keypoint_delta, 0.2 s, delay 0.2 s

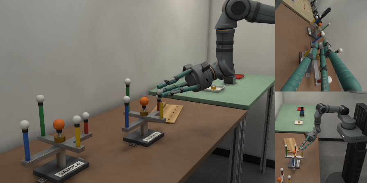R 86 255 1051, -87 20 -44, -18 -98 -9, 23. Base. Camera 1253, 0 24 97, 100 0 0

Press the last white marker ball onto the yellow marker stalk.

R505506494495477498504521502
